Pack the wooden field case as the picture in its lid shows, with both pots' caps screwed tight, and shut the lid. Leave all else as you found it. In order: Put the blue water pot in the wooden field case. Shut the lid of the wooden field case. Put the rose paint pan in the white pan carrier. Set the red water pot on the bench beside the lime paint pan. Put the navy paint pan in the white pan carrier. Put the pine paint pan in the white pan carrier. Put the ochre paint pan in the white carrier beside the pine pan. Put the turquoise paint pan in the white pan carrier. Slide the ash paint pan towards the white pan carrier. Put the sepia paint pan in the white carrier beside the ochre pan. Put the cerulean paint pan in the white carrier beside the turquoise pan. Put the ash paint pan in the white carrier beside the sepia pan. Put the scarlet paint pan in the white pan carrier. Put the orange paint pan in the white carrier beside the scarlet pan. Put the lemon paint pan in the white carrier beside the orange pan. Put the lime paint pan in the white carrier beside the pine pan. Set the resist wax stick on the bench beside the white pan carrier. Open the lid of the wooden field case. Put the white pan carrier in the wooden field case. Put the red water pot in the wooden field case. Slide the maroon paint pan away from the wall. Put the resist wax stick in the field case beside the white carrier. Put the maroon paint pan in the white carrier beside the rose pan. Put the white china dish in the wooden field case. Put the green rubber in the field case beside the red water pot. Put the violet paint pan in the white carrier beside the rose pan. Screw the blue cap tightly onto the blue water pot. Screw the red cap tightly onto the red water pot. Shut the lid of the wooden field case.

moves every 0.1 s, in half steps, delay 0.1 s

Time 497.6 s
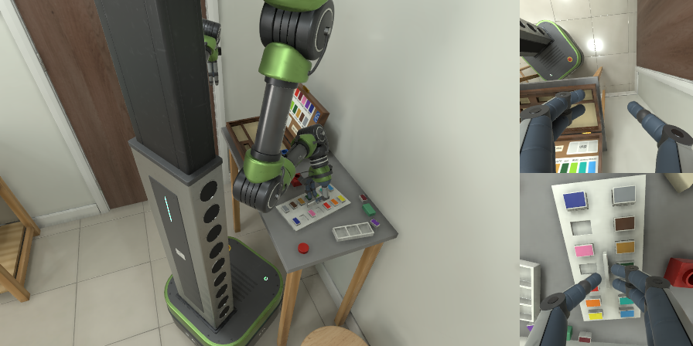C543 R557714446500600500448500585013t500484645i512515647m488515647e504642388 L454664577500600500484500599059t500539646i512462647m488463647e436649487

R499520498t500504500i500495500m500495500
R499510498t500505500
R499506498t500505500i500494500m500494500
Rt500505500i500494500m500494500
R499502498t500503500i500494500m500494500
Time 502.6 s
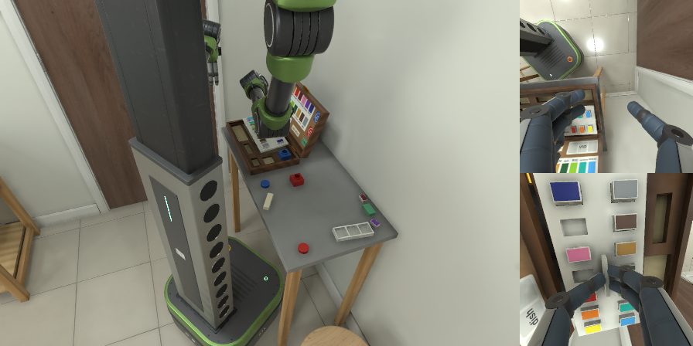C543 R511707548495600500406496466000t500492644i512508646m488508646e514640457 L454664578500600500484500599059t500539646i512462647m488463647e436649487

hold
R502496496
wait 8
R500496497500500503500
R500500500495500514500
R500506503489500526500
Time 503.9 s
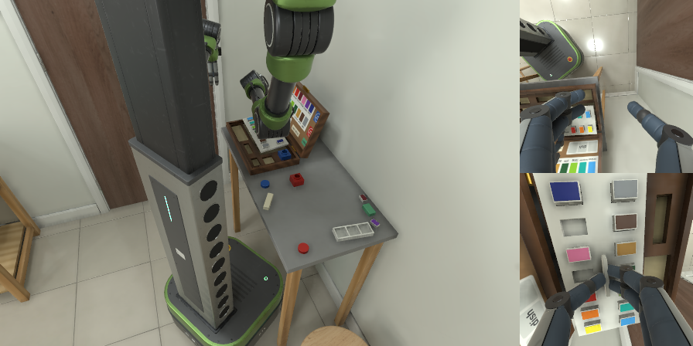C543 R511707548493600500406494466000t500492644i512508646m488508646e514640458 L454664578500600500484500599059t500539646i512462647m488463647e436649487

R500510503491498524500
R500510500
R502508499
R500510497
R500508497
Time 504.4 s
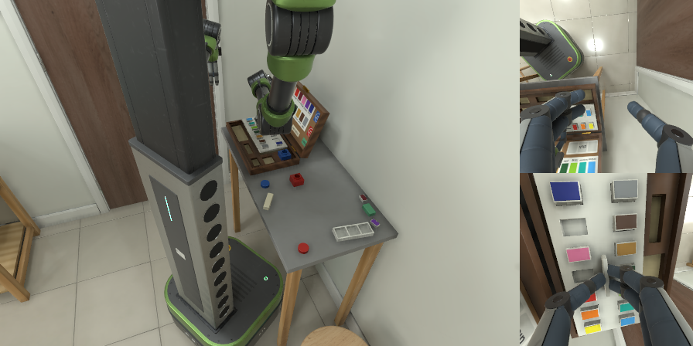C543 R511710548483598495408482465000t500492644i512508646m488508646e516639460 L454664578500600500484500599059t500539646i512462647m488463647e436649487

R500506497
R502502496
R505500496
R504500495499500498500
R502502496499500496500
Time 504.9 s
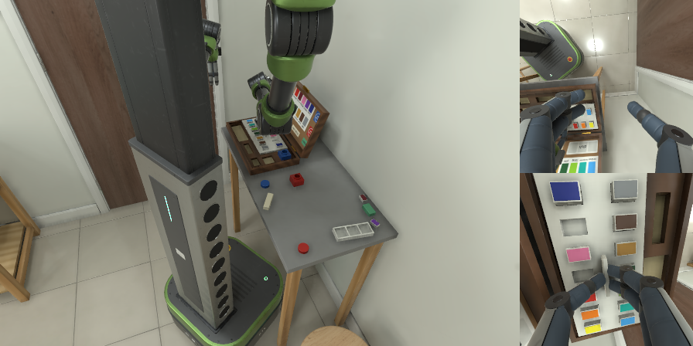C543 R511711548483598495408482465000t500492644i512508646m488508646e516639460 L454664578500600500484500599059t500539646i512462647m488463647e436649487

R499504496
R498508497501500494500
R497508500501500494500
R497510500
hold
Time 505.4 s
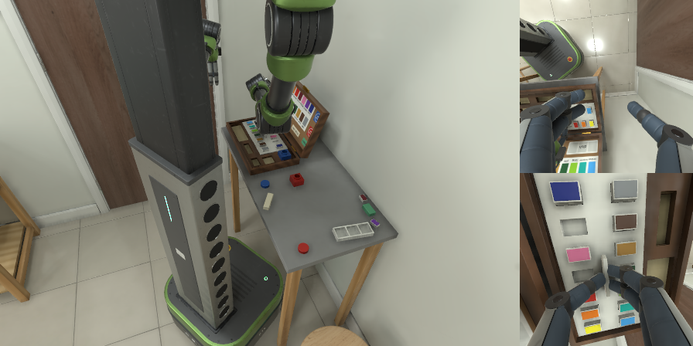C543 R511713548487599495407486466000t500492644i512508646m488508646e515638461 L454664578500600500484500599059t500539646i512462647m488463647e436649487

R499502498t500515493i500484492m500484492
R499500498500500500500t500505498i500494498m500494498
Rt500499500i500501500m500501500
Rt500498500i500502500m500502500
Rt500497500i500503500m500503500
Rt500497500i500503500m500503500
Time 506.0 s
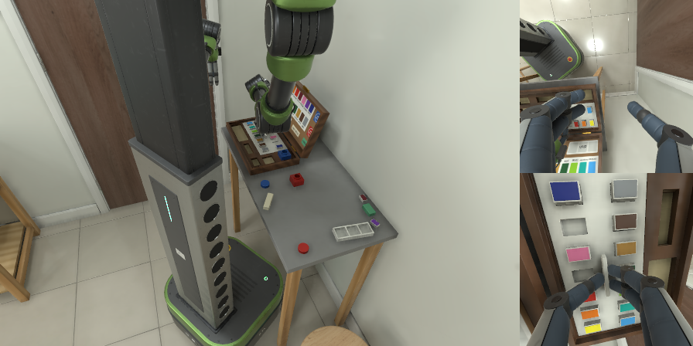C543 R511714548487599495407486466004t500489644i512510647m488510647e515638462 L454664578500600500484500599059t500539646i512462647m488463647e436649487

hold
Ri500503500m500503500
Rt500499501
Rt500498501
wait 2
R500472497
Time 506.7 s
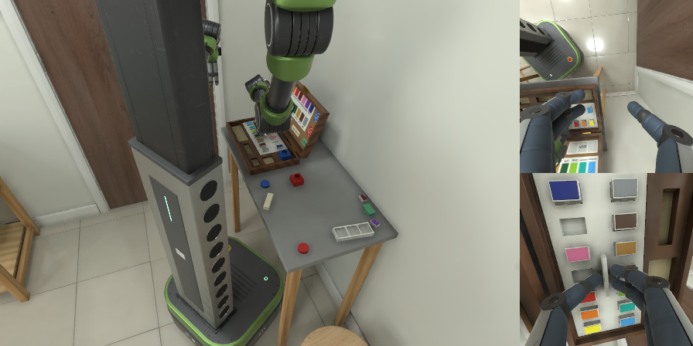C543 R511714548487599495407486466012t500485645i512514647m488514647e515638462 L454664578500600500484500599059t500539646i512462647m488463647e436649487

R503448490
R516444461500500497500
R533460423502500496500t500496500i500504500m500504500
R547478395501500494500t500487500i500512500m500512500
R555488379502500493500t500480500i500520500m500520500
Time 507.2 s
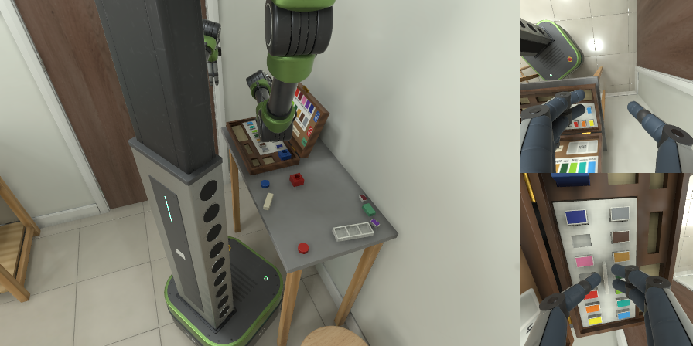C543 R515706539489599496407488465021t500480646i512519647m488519647e517643449 L454664578500600500484500599059t500539646i512462647m488463647e436649487

R556492374502500493500t500482500i500518500m500518500
R557494373502500493500
R556494374501500494500
R556494374501500494500t500499500
R556494374502500493500
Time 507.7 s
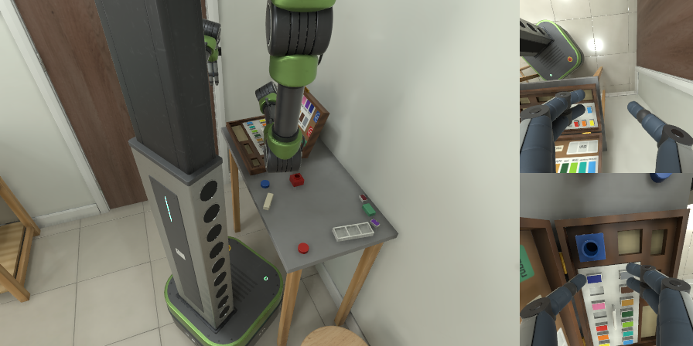C543 R527704513493600498407493465056t500462646i512536647m488536647e521649422 L454664578500600500484500599059t500539646i512462647m488463647e436649487

R554494372502500493500
R556494374502500493500
R554494375501500492500
R554494378501500492500
R548498387
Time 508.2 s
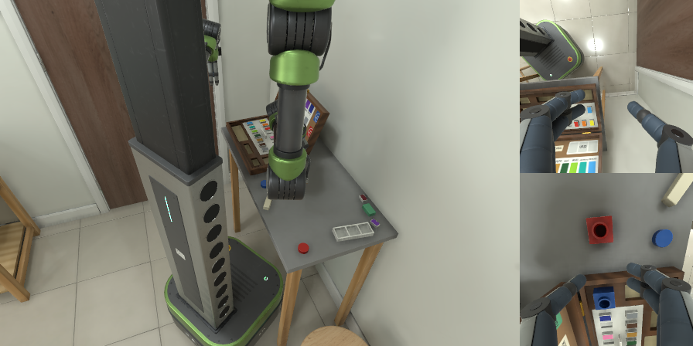C543 R539703486498600499406498465056t500463646i512536647m488536647e521646394 L454664577500600500484500599059t500539646i512462647m488463647e436649487

R533516421502500496500
R516534458
R505534486
R500524500
hold
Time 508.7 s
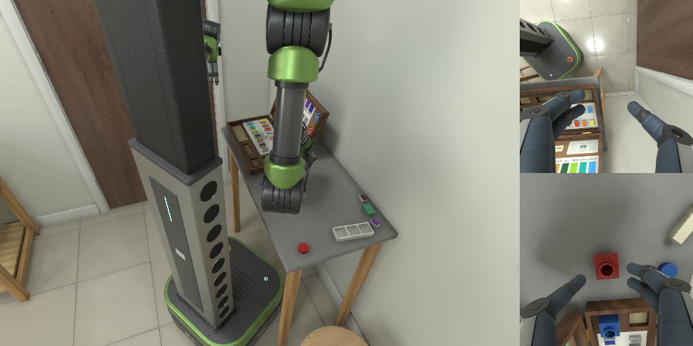C543 R544708476500600500406500465056t500463646i512536647m488536647e518643385 L454664577500600500484500599059t500539646i512462647m488463647e436649487

hold
hold
hold
R499516498
R498534501
R498546501
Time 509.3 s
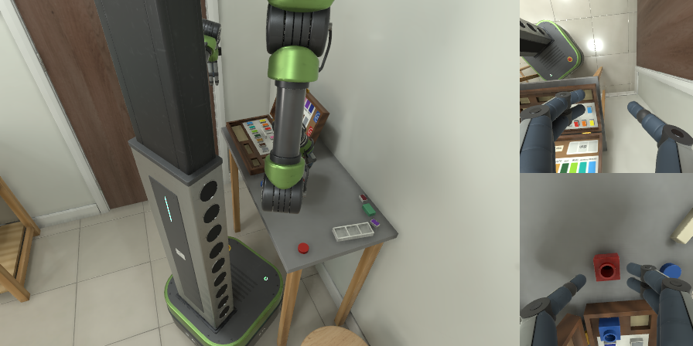C543 R543711477500600500406500465056t500463646i512536647m488536647e518643386 L454664577500600500484500599059t500539646i512462647m488463647e436649487

R498546501t500504500i500496500m500496500
R499536498t500511500i500489500m500489500
R499524498t500505499i500496499m500496499
Rt500502500i500497500m500498500
Rt500502500i500498500m500498500
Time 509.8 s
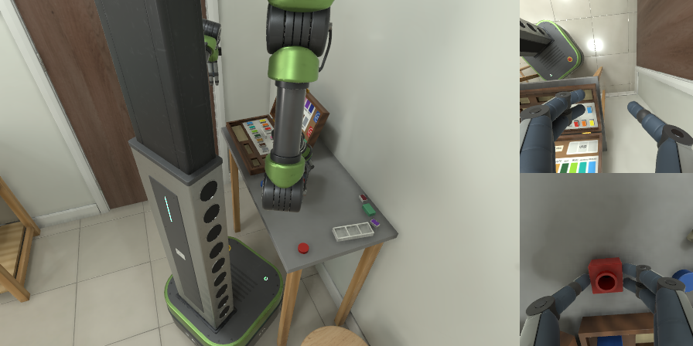C543 R543718477500600500406500465044t500469645i512530646m488530646e519644387 L454664578500600500484500599059t500539646i512462647m488463647e436649487

Rt500510498i500492499m500492499
Rt500517495i500486497m500486497
Rt500519494i500484496m500485496
Rm500485496
Rt500518494i500484495m500484495
Rm500484496
hold
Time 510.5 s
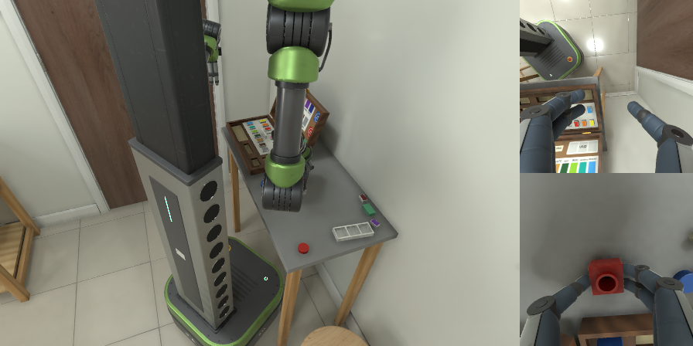C543 R543718477500600500406500465038t500473644i512528646m488528646e519644387 L454664578500600500484500599059t500539646i512462647m488463647e436649487

hold
R499476498
R494454505
R470444527501500502500
R447450552502500506500
